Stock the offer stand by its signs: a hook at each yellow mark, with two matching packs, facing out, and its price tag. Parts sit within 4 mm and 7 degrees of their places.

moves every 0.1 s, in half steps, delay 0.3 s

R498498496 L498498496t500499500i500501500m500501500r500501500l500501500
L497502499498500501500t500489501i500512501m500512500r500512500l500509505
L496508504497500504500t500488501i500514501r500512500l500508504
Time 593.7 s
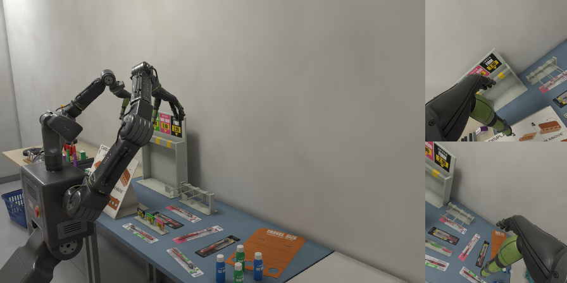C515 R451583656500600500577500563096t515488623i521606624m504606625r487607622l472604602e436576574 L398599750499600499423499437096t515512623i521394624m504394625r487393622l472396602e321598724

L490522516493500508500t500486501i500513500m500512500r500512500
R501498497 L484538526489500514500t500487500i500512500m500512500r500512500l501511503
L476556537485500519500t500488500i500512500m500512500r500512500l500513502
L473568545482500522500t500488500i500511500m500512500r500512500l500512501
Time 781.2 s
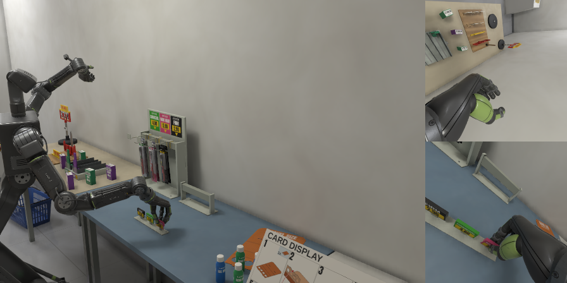C515 R438703673501600501575499566004t515535625i521553626m504554625r487553622l472550609e349667639 L312555884532486594549418471028t515475624i521432625m504432625r487431621l473430610e250580840

hold
R500488500
R498478501
R497466499
R497458499
R498448510502498499500
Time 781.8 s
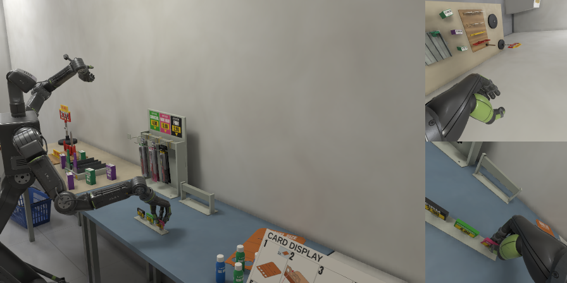C515 R438702673501600501575499566003t515536625i521553626m504554625r488553622l472549609e349667639 L312555884532486594549418471028t515475624i521432625m504432625r487431621l473430610e250580840

R497442526
R494436550503498501500e523490524
R489430571504496503500e529490535
R481426586504494503500e532490542
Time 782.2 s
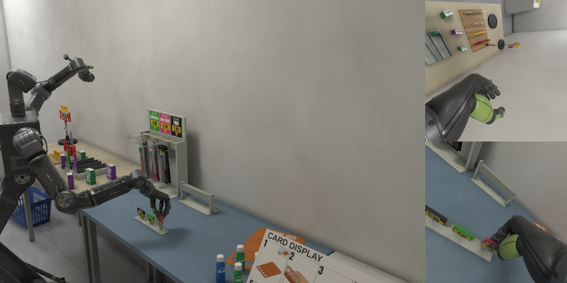C515 R438694674502600501574498567003t515536625i521553626m504554625r488553622l472549609e351665638 L312555884532486594549418471028t515475624i521432625m504432625r487431621l473430610e250580840

R475426593504494503500
R473426597504494504500
R469426594504494504500
R466426596505494502500
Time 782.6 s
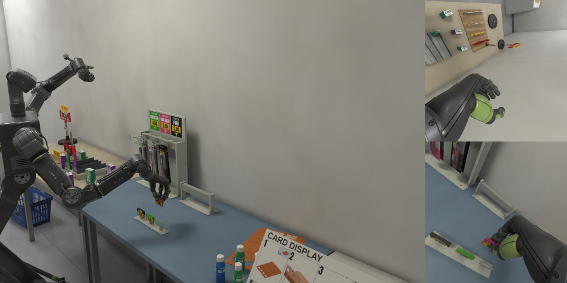C515 R436679689500600503572498569003t515536625i521553626m504554625r488553622l472549609e356663644 L312555884532486594549418471028t515475624i521432625m504432625r487431621l473430610e250580840

R462428593504494500500
R459426592503494501500
R458424591503496501500
R456424590502496499500
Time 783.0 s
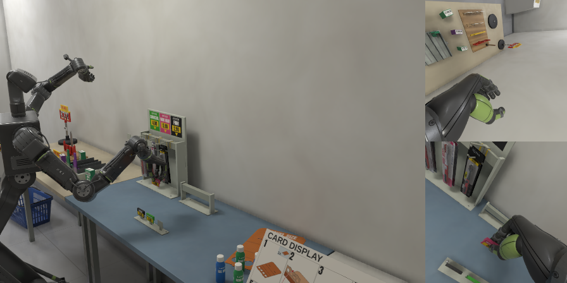C515 R429663710498600506569497572003t515536625i521553626m504554625r488553622l472549609e363659655 L312555884532486594549418471028t515475624i521432625m504432625r487431621l473430610e250580840

R453426589
R449426589504498498500
R449428589
R448434591501500497500e514450567
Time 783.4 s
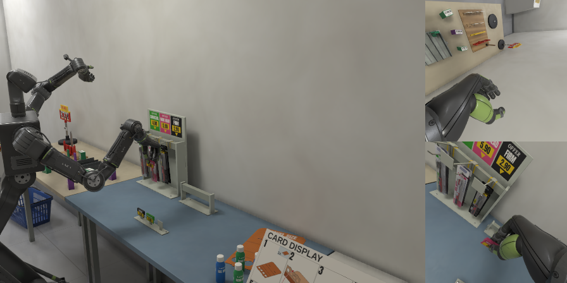C515 R420647731498600507567496574003t515536625i521553626m504554625r488553622l472549609e369653669 L311555884532486594549418471028t515475624i521432625m504432625r487431621l473430610e250580840

R445440595e520432548
R446446597501502497500e523418533
R450454597499506498500e519412533
R454466595497510499500e510412542
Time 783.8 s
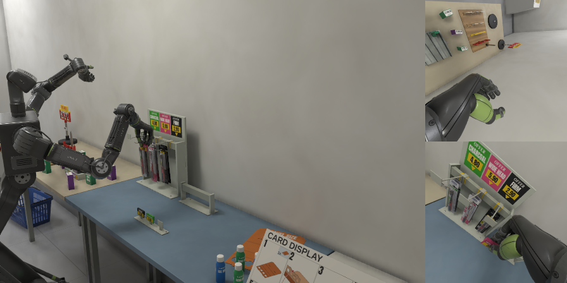C515 R409632751499600508566494575003t515536625i521553626m504554625r488553622l472549609e373643685 L311555884532486594549418471028t515475624i521432625m504432625r487431621l473430610e250580840

R463478586496512500500e500416549
R480494571494514501500e492434547
R496504554494514501500e489446541
R507506532496508500500e491466527
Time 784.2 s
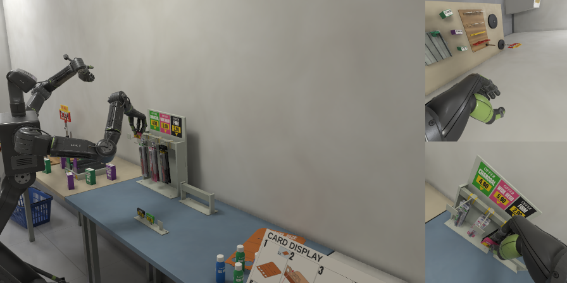C515 R398622773501600506569495572003t515536625i521553626m504554625r488553622l472549609e377624693 L311555884532486594549418471028t515475624i521432625m504432625r487431621l473430610e250580840

R513504516e496480513
R509502504
hold
hold
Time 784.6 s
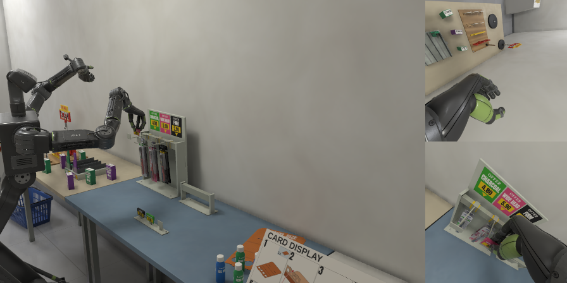C515 R396623786501600500575499566003t515536625i521553626m504554625r488553622l472549609e375613701 L311555885532487594549418471028t515475624i521432625m504432625r487431621l473430610e250580840

hold
hold
hold
R500498496
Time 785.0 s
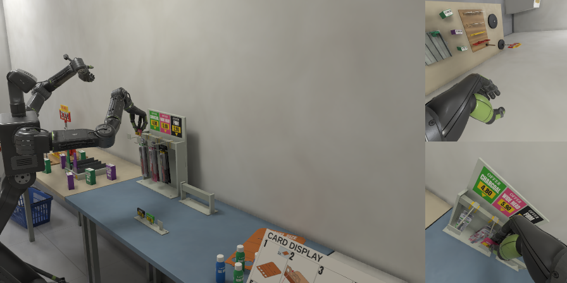C515 R397623787501600500575499566003t515536625i521553626m504554625r488553622l472549609e375612702 L311555884532486594549418471028t515475624i521432625m504432625r487431621l473430610e250580840

R499498494
hold
hold
hold
R497502495503498501500
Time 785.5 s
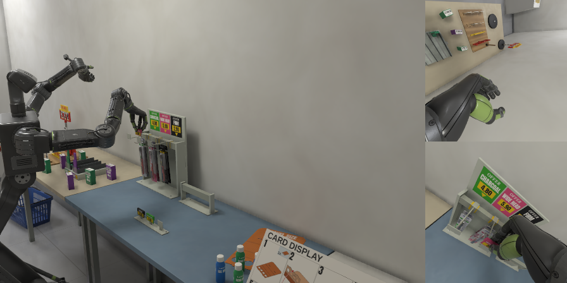C515 R397623787501600501575499566003t515536625i521553626m504554625r488553622l472549609e375612702 L311555884532486594549418471028t515475624i521432625m504432625r487431621l473430610e250580840

R495508494504496500500
R496514493504496500500
R497518495504498500500
R501514497503498501500
R505508502
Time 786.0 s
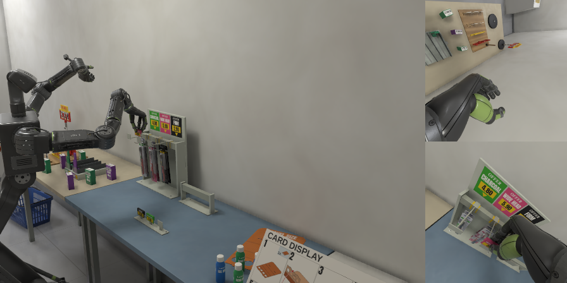C515 R396624786501600502574498567003t515536625i521553626m504554625r488553622l472549609e375613700 L311555884532486594549418471028t515475624i521432625m504432625r487431621l473430610e250580840

R504504503
R500506500
R498510496
R499514494
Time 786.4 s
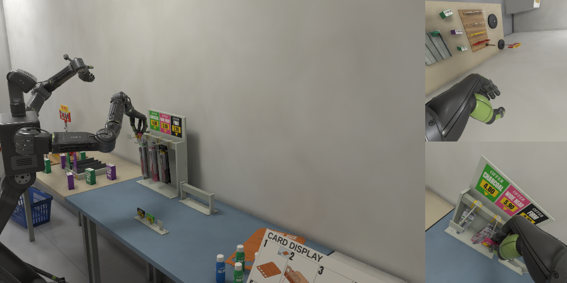C515 R397628786500600504573497568003t515536625i521553626m504554625r488553622l472549609e376616699 L311555884532486594549418471028t515475624i521432625m504432625r487431621l473430610e250580840

R500516496
R498514496
R496512497
R498508496
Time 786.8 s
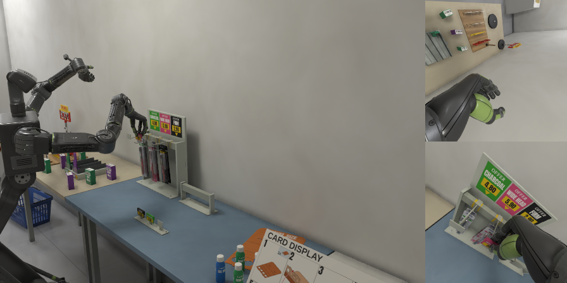C515 R397630787501600504573497568003t515536625i521553626m504554625r488553622l472549609e376618699 L311555884532486594549418471028t515475624i521432625m504432625r487431621l473430610e250580840

hold
hold
hold
Rt501507498i500495498m500499499r500499500
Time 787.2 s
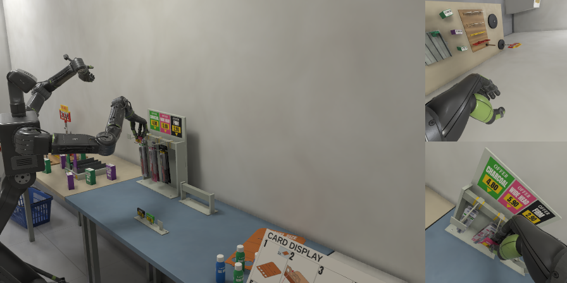C515 R397633787500600504573497569003t515536625i521553626m504554625r488553622l472549609e376620698 L311555884532486594549418471028t515475624i521432625m504432625r487431621l473430610e250580840

Rt500501500i500501500m500499500r500499500
Rt500498500i500502500m500502500r500502500l500502500
Rt500497499i500508501m500505500r500504500l500505500
Rt500492499i500515499m500511500r500508499l499511500
Rt500492499i500516499m500508501r500508500l499514501
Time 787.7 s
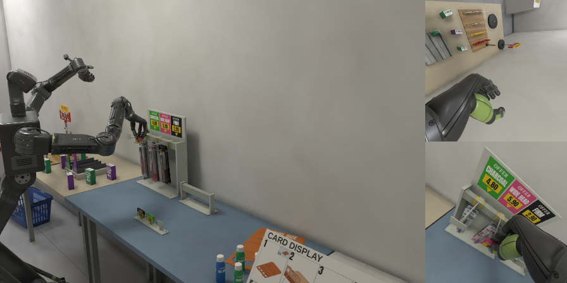C515 R397633787500600504573497569004t515535625i521552626m504554624r488553622l472549609e376620698 L311555884532486594549418471028t515475624i521432625m504432625r487431621l473430610e250580840

R498498496t500497500i500509498r500507500l500510500
Rt500502500i500502499l500507500
Ri500498500r500502500l501504499
hold
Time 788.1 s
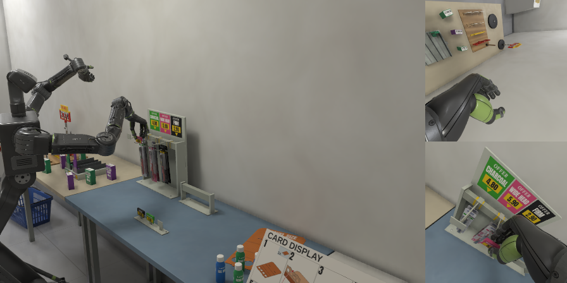C515 R397633787500600504573497568021t515527624i521564626m504563625r488560621l471559609e376620698 L311555884532486594549418471028t515475624i521432625m504432625r487431621l473430610e250580840

R498492496i500498500
R498482496
R499470494502500499500
R499460485504496498500
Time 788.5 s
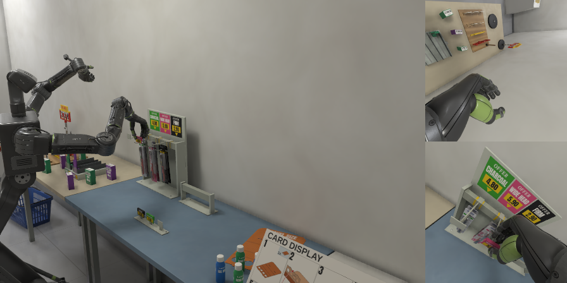C515 R397633787500600504573497569021t515529624i521565625m504564625r488564622l472566609e376620698 L311555884532486594549418471028t515475624i521432625m504432625r487431621l473430610e250580840

R501456466507492496500
R505462444512486496500
R506482423512484496500
R509502408510484497500
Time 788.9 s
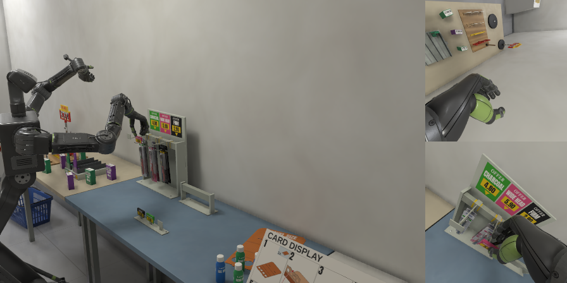C515 R397628786501600505572496569020t515529624i521564625m504564625r488565622l472567609e376617698 L311555884532486594549418471028t515475624i521432625m504432625r487431621l473430610e250580840

R512526400504488500500e508540397
R517546397502492504500
R525564400498496505500
R531578406
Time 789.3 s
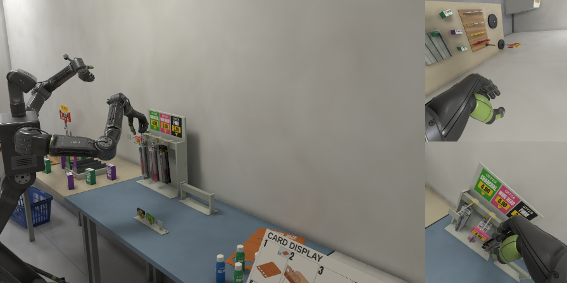C515 R399624771503599513564488576020t515529624i521564625m504564625r488565622l472567609e380622682 L311555884532486594549418471028t515475624i521432625m504432625r487431621l473430610e250580840

R534584411496502504500
R538588411496504504500
R538588411496506504500
R536588412496508504500
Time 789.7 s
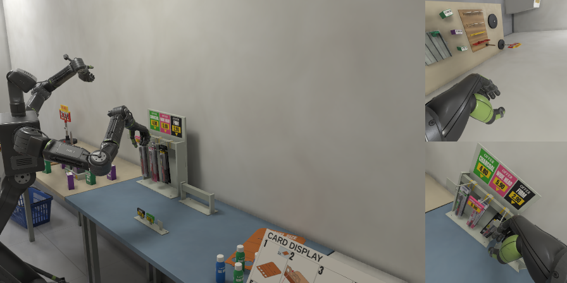C515 R404637750500599514561489578020t515529624i521564625m504564625r488565622l472567609e378632659 L311555884532486594549418471028t515475624i521432625m504432625r487431621l473430610e249580840

R534586411495508503500
R531586410495508503500
R528582410494508501500
R525582407493510499500
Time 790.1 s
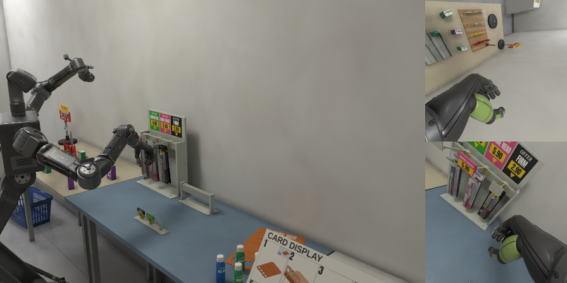C515 R413657731497599511565494576020t515529624i521564625m504564625r488565622l472567609e371640642 L311555884532486594549418471028t515475624i521432625m504432625r487431621l473430610e249580840

R523578408495510498500
R521574409495508498500
R516566416493508499500
R510552432495506498500
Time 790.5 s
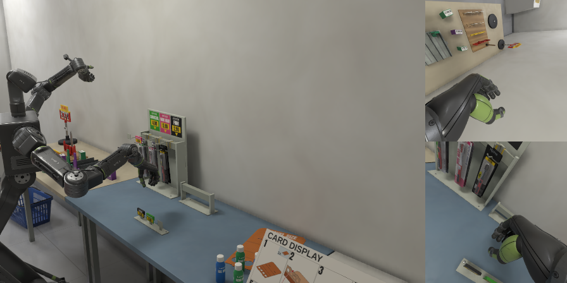C515 R419676711497600506570498571020t515529624i521564625m504564625r488565622l472567609e362642627 L312555884532486594549418471028t515475624i521432625m504432625r487431621l473430610e250580840

R509536451496504497500
R506522468496504497500
R501512484
hold
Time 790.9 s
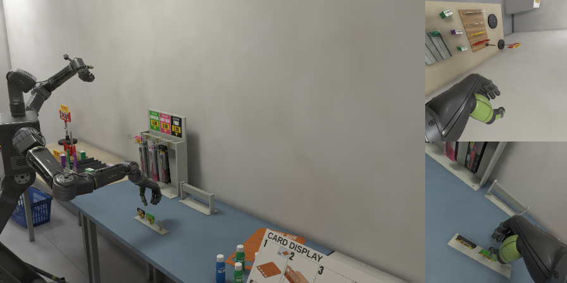C515 R423691693498600502574500567020t515529624i521564625m504564625r488565622l472567609e355641618 L312555884532486594549418471028t515475624i521432625m504432625r487431621l473430610e250580840

hold
hold
R499496498
R499498498t500497500i500503500m500504500r500503500l500503500
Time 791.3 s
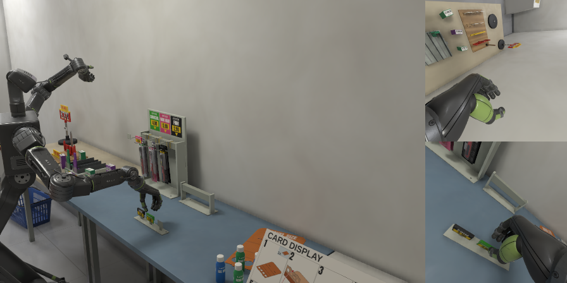C515 R424695688499600501575500566020t515529624i521564625m504564625r488565622l472567609e354640617 L312555884532486594549418471028t515475624i521432625m504432625r487431621l473430610e250580840

R497506499
R498514501499500498500m500503500e501500502
R498526501
R500532500501498497500
R498530501
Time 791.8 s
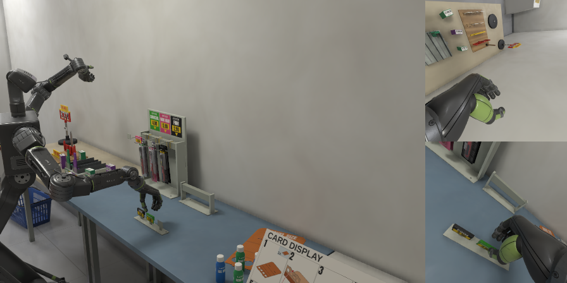C515 R424695688499600501575500566024t515527624i521566625m504567625r488567622l472569609e354640617 L312555884532486594549418471028t515475624i521432625m504432625r487431621l473430610e250580840

R497518499
R497508499
R497502499
hold
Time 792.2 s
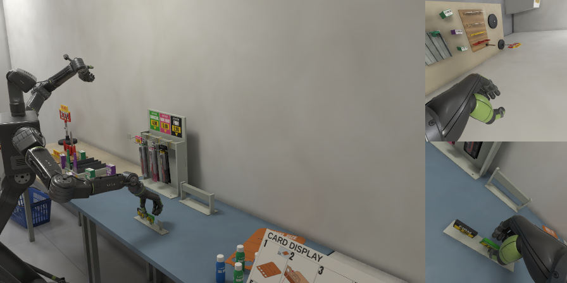C515 R425702688501600501574499567026t515526624i521567625m504568625r488567622l472570609e354642618 L312555884532486594549418471028t515475624i521432625m504432625r487431621l473430610e250580840

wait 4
R498496501
hold
hold
hold
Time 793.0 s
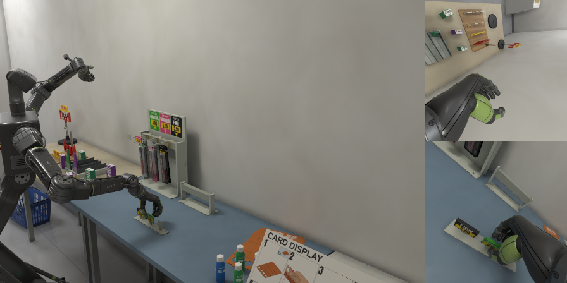C515 R424703688501600501574499567026t515526624i521567625m504568625r488567622l472570609e353643618 L312555884532486594549418471028t515475624i521432625m504432625r487431621l473430610e250580841

Rt500506500i500495500m500495500r500495500l500495500
hold
Rt500506500i500495500m500495500r500495500l500495500
Rt500505500i500495500m500495500r500495500l500496500
Rt500505500i500495500m500495500r500495500l500496500
Rt500505500i500495500m500495500r500495500l500496500
